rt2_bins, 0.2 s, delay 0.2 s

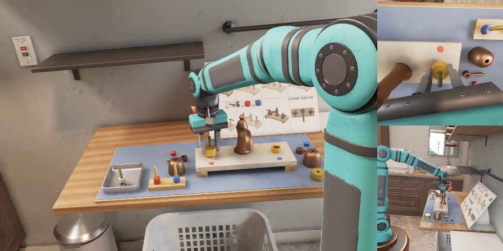R 601 145 838, 0 0 -100, -11 99 0, 37. Camera -289 292 1364, 90 -8 -44, -14 -99 -9

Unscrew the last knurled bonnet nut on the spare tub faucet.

0 128 128 128 128 128 213 192
